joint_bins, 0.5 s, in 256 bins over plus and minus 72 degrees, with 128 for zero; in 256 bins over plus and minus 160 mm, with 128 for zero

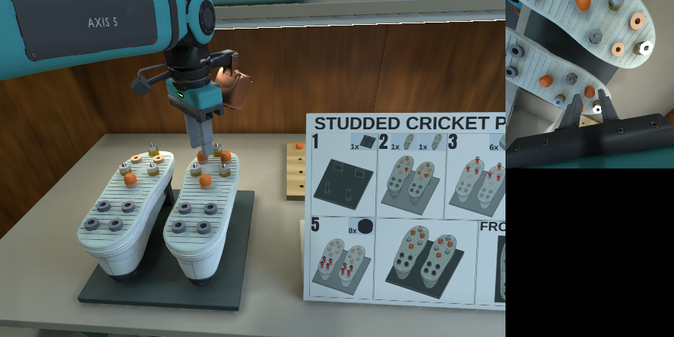R joints 34 -10 108 0 82 29, 469 -271 177, 0 0 -100, 89 46 0, 31. Base. Camera -83 -265 478, 82 -15 -55, -21 -98 -5

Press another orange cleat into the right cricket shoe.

138 136 121 133 117 99 71 128 128 128
